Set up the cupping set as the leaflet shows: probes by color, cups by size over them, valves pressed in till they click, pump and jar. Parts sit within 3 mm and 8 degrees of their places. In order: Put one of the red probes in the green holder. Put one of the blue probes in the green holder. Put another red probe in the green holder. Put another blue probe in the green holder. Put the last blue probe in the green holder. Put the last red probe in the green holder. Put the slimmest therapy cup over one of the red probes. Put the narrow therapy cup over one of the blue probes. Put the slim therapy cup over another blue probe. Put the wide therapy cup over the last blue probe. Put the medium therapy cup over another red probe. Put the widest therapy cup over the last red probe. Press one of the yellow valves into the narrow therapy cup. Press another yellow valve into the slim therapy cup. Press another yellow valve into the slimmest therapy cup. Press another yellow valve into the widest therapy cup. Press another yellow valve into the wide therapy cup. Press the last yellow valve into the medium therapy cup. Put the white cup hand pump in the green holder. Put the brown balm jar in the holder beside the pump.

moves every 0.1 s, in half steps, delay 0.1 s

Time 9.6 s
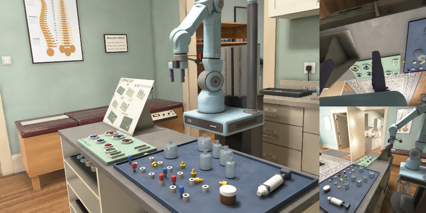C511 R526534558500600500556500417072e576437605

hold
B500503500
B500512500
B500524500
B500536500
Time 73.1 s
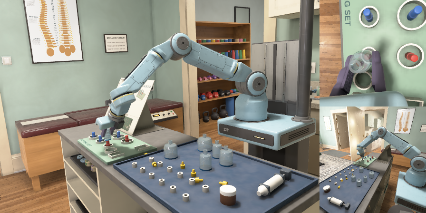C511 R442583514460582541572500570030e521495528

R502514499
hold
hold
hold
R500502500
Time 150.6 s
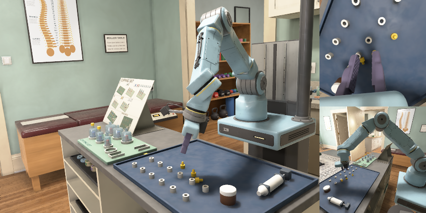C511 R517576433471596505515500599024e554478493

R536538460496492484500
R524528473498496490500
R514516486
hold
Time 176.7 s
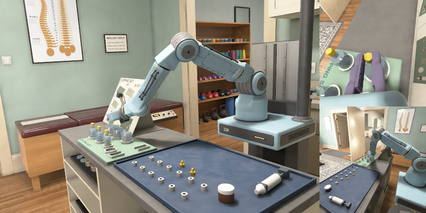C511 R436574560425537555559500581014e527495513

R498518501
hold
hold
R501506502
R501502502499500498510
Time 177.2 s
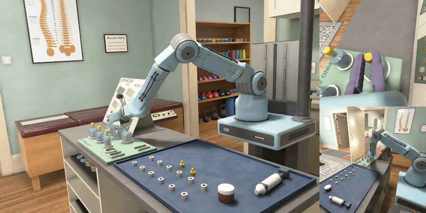C511 R436575560425537555559500581014e526496513

R501500502
hold
hold
hold
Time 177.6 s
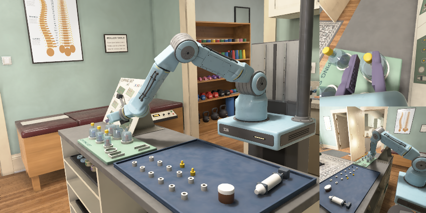C511 R436576560425537555559500581024e526495513

R501498502
R503492503
R505476502499502498500
R508464493496504495500
R527468465492506490500
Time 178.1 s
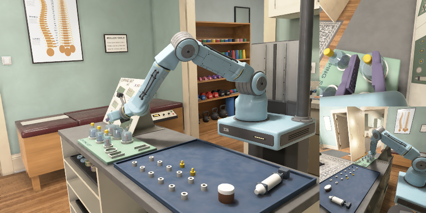C511 R437573561426538555559500581024e527493513

R549482435490510485500
R564494414486512482500
R568500408486512482500
R571502409486512482500
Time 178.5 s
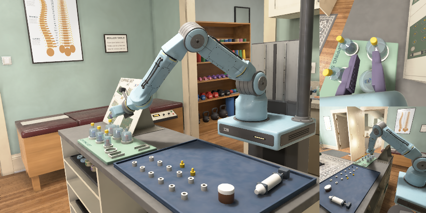C511 R448568546435551556565500576024e539482506

R570502407484512483500
R570502407484514483500
R571502404484514483500
R571502404483512483500
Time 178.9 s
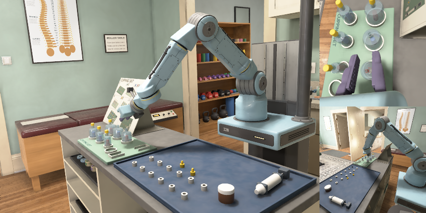C511 R463569526447565555572500570024e546475505

R570502407483512483500
R570502407483514483500
R570502405483514483500
R570500405481512486500
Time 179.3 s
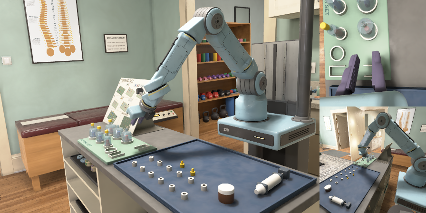C511 R476569508458576550577500564024e550471505

R571500404481512486500
R572502406481514486500
R570502407481514486500
R570502405481512486500
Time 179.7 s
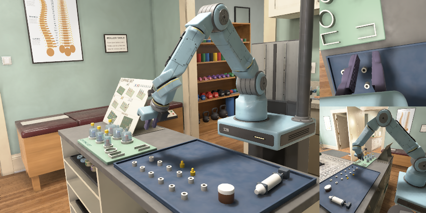C511 R491569487471586542583500556024e554470502

R570506405480512487500
R567518410480512489500
R564532414480512489500
R554546426481512490500
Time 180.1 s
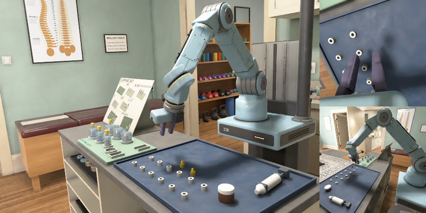C511 R506570467482593531587500549024e557471499

R543548442484510491500
R530540458489508494500
R520530470491506495500
R512516487
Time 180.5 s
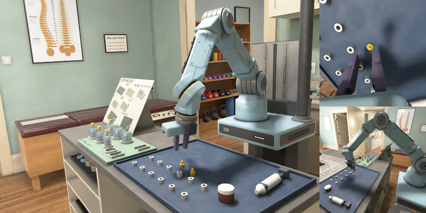C511 R515580454490597521591500542024e556476493

R503506497
R502502499498500501500
R500500500
hold
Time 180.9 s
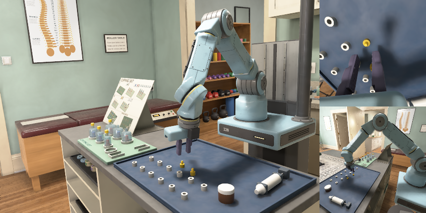C511 R517582452492598519591500541024e555477493

hold
R497508503486500493500
R494518507471500486500
R490526513454500477500e436496576
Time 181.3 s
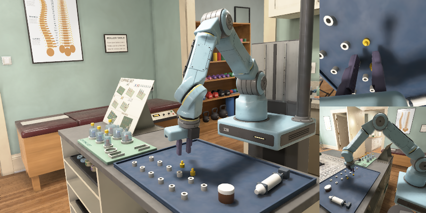C511 R517583452494599515591500541024e554477494

R490532513442500474500e421506592
R489530511445500477500
R493526505456500481500
R499524496469500487500
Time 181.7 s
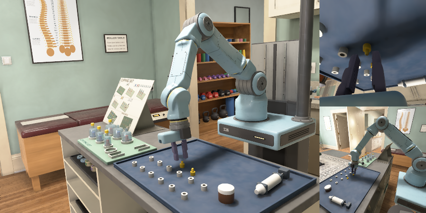C511 R515589454510597479591499541024e538478512

R501522493482502492500
R501516491
R500510494497500499476
hold
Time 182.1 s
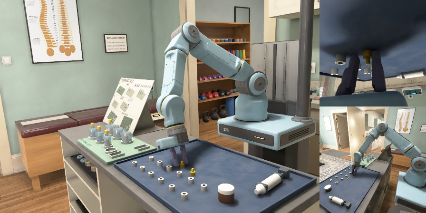C511 R515594453516592465591500541024e529485520

hold
hold
hold
hold
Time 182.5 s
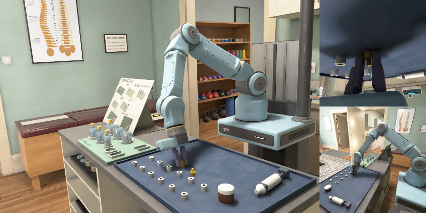C511 R515594453516592464591500541014e529486520

R500498500
R501492504503500501500
R501484508510498504500
R501488513526496511500
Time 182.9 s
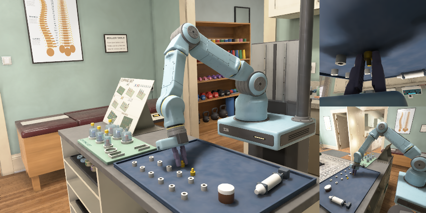C511 R515593454515593466591500541014e531483519

R500494517540494518500
R501498523554492528500e583476402
R502498532565490534500e581490402
R500498532566490536500e579506401
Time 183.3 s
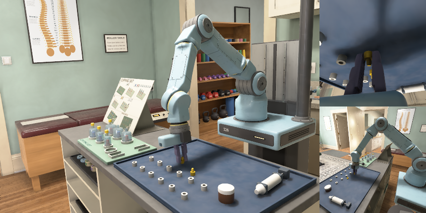C511 R515592458501600498589499545014e546478501

R497498531564490537500
R499500530565490538500
R499500529563490539500
R500500526558490537500
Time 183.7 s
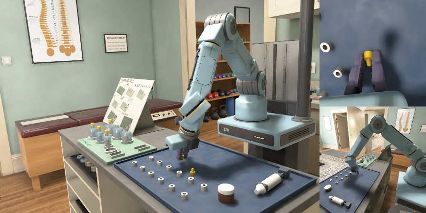C511 R515591464478590538586500551014e559482485

R500500522547492531500
R500504517535494523500
R501510513520496513500
R500512506511498506500
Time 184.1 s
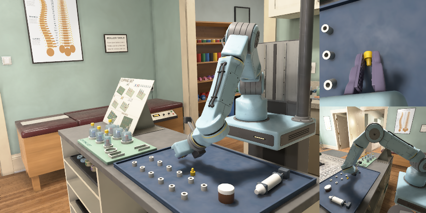C511 R515592469458565563583500555014e572492470

R500508504
R500504500
hold
hold
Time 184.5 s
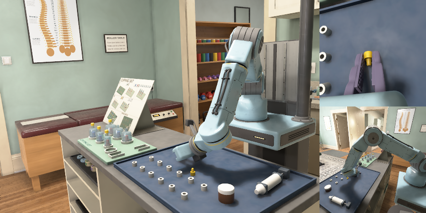C511 R515593469455560566583500556014e573496468

hold
R500500500500500500510
hold
hold
hold
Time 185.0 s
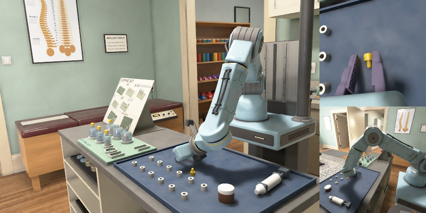C511 R515593469455560566583500556024e573496468

hold
R501498502
R503494503
R503490503495500498500
R503488501491500495500
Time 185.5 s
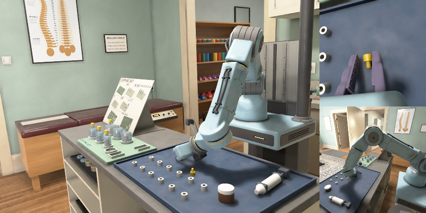C511 R516592470455561566583500556024e574495468

R501486502481500486500
R501486497469500478500
R500484500458502472500
R502484499452502467500
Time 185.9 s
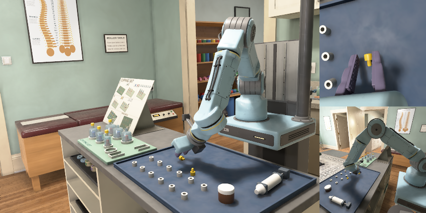C511 R516590470464576554583499556024e569486476

R501482497453500469500
R501484497458500472500
R501488497467500477500
R500494500474500484500
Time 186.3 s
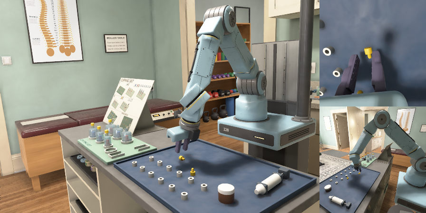C511 R516586469483595526583500556024e558474494

R502498499485500491500
hold
hold
hold
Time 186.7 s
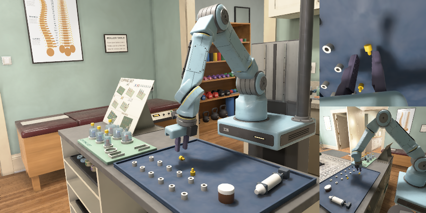C511 R516585469488598517583500556024e554471501

hold
R499506503487502490500
R497512503473502481500
R493518509461502473500e433508579
R494520507455500469500e423520593
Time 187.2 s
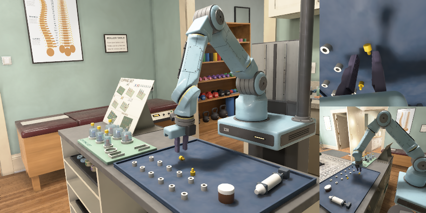C511 R516587470498600504583500556024e545472511

R493520505453500469500e415534605
R495520504456502470500
R500518500467502477500
R502518495480502487500
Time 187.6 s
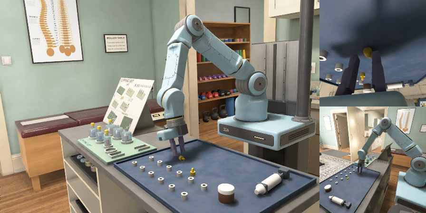C511 R515591471517596476583500556024e531478528

R503514492489500494500
R500510496495500498476
hold
hold
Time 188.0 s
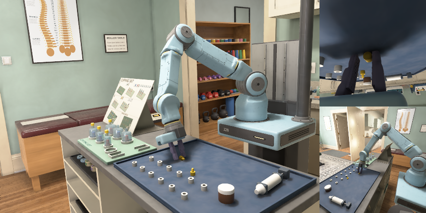C511 R515594470522591466583500555024e525484535

hold
hold
hold
hold
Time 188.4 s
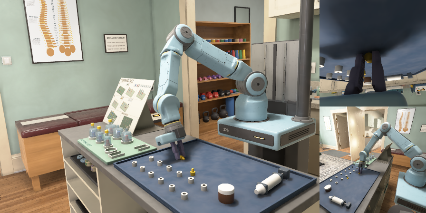C511 R515594470522591466584500555014e525484535

R495488504505498502500
R490470513511498506500
R475452529521494515500
R457440548531492522500
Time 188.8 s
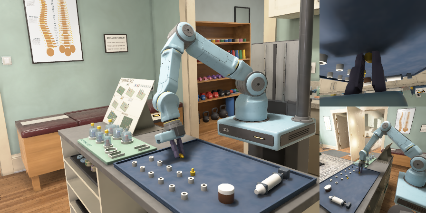C511 R513590472519594471583500556014e530478532

R442430560537490528500
R436426567541488531500
R430436573543488532500
R426450579542488535500
